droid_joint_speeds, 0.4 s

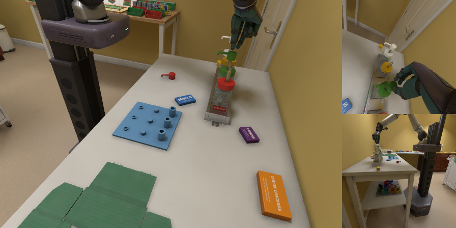R joints 4 43 -18 74 -127 -70 75, 626 -27 1092, 0 0 -100, 40 92 0, 11, tips 14 34 125, 24 61 127, 7 59 127, -10 40 66, -21 39 60. Torso joints 780. Base. Camera 586 -705 1289, -18 76 -63, 96 29 7

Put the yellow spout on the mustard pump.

[0.00, -0.01, 0.00, 0.01, 0.00, 0.00, 0.00, 0.83, 0.001, -0.023, -0.001, -0.002, 0.018, -0.003, 0.000, 0.020, -0.003, 0.000, 0.000, 0.000, 0.000, 0.000, 0.000, 0.001, 0.000, 0.000, 0.000]
